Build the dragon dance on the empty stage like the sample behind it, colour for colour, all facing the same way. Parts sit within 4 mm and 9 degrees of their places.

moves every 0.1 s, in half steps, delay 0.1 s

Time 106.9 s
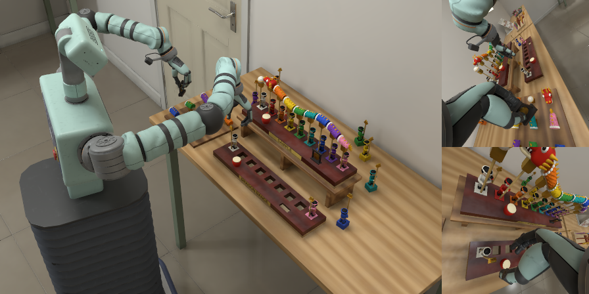C542 R512799621464593490592534484040t513513604i520565605m506566605e494746554 L460794663497600502406496533000t513469604i519455605m506457605e371744693

B505435564
B505433566
Lm498507497 B506431567
B507430569
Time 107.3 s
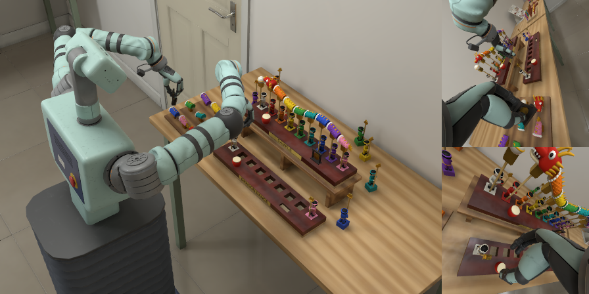C542 R513799618467593483594534503040t513513604i520565605m506566605e509746550 L453794649497600501401497513000t513469604i519455605m506457605e360744660

B507429570
B506429570
B506429570
B506430569
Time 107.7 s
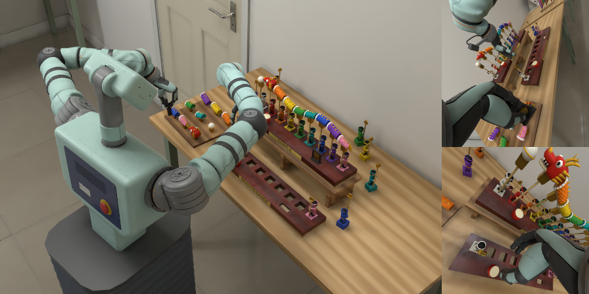C542 R515799617471593476591534523040t513513604i520565605m506566605e526746549 L450794633496600500400496492000t513469604i519455605m504458605e356744624

B506431568
B506433566
B506435564
B505438561
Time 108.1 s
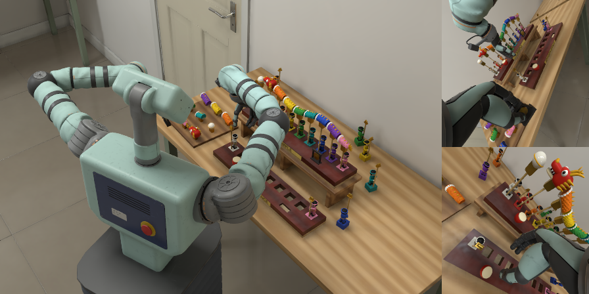C542 R518799615477593471584534542040t513513604i520565605m506566605e542746551 L451794618496600500404496471000t513469604i519455605m504458605e361744590

B505441558
B505444554
B504449550
B503454546
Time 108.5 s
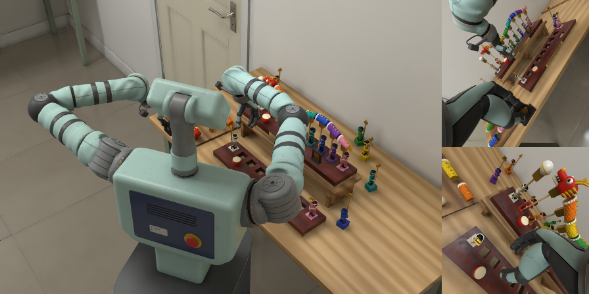C542 R520799614482593467576534555040t513513604i520565605m506566605e554746555 L454794606496600499411496455000t513469604i519455605m504458605e369744562

L498498499t499490497i500504499 B503458542
B502462537
B501468532
B501474526
